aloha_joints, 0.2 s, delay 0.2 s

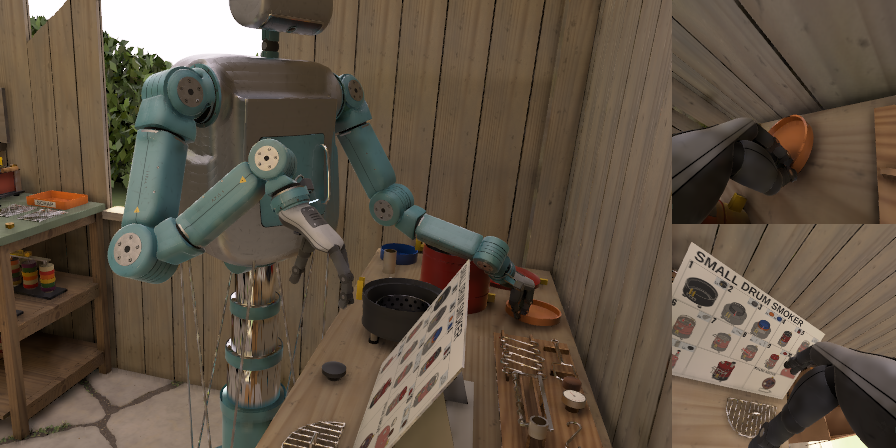R joints 15 26 -19 137 14 -104 33, 391 -205 1055, 0 0 -100, 100 0 0, 96, tips 15 -12 123, 21 106 124, 4 106 125. L joints 25 12 2 57 -35 -68 81, 489 470 826, 3 14 -99, -24 -96 -14, 0, tips 16 -41 123, 21 -52 124, 5 -51 124. Torso joints 438. Base. Camera 937 -829 1401, -62 74 -27, 76 65 6
[0.443, 0.207, 0.032, 0.992, -0.612, -1.185, 1.415, 0.00, 0.016, -0.041, 0.123, 0.021, -0.052, 0.124, 0.005, -0.051, 0.124, 0.260, 0.450, -0.337, 2.394, 0.245, -1.816, 0.567, 1.00, 0.015, -0.012, 0.123, 0.021, 0.106, 0.124, 0.004, 0.106, 0.125, 0.438, 0.000, 0.000, 0.000]

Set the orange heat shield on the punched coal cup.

[0.395, 0.180, -0.097, 1.025, -0.920, -1.251, 1.636, 0.00, 0.022, -0.080, 0.098, 0.019, -0.026, 0.109, 0.005, -0.036, 0.115, 0.258, 0.451, -0.336, 2.395, 0.245, -1.815, 0.567, 1.00, 0.015, -0.012, 0.123, 0.021, 0.106, 0.124, 0.004, 0.106, 0.125, 0.439, 0.000, 0.000, 0.000]
